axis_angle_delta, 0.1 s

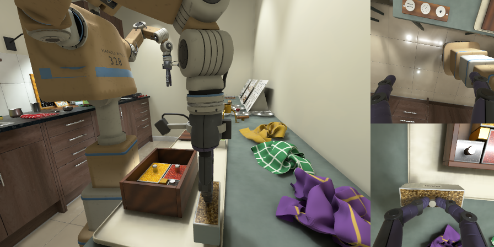R 418 -485 97, 1 0 -100, 16 99 0, 7, tips 0 -12 145, 0 12 146. L 242 418 278, 0 0 -100, 0 -100 0, 126, tips 0 75 146, 0 -74 147. Base. Camera 397 -759 295, -5 97 -24, 100 4 -5

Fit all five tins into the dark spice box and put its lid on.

right position: -0.7 1.6 3.8; rotation: 0.05 0.02 1.00 11.7; gripper: 0.0; thumb: 0.0 1.8 -0.9; index: 0.0 -2.7 -1.5
left position: 0.0 0.0 0.0; rotation: -0.87 -0.50 -0.04 0.1
